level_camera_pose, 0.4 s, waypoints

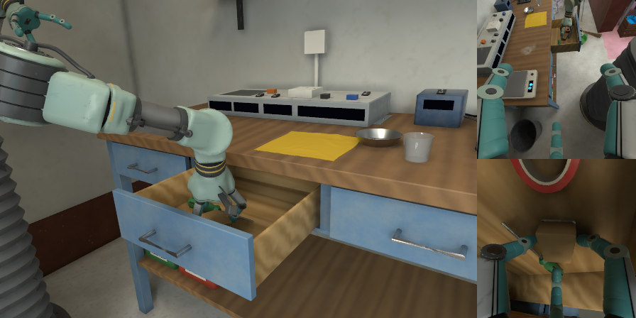R -79 352 661, -8 92 39, -100 -9 2, 72, tips 0 -44 146, 38 22 146, -39 22 146. L -588 -61 1067, 66 65 -38, -29 -25 -92, 142, tips 0 82 147, 71 -41 147, -71 -41 147. Camera 380, -2 32 95, 100 6 0
R480588415492592539400491502072t500500500i500500500m500500500 L353485517566565462471475408142t500500500i500500500m500500500

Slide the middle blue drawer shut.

R480575415492592538400491502073t500499500
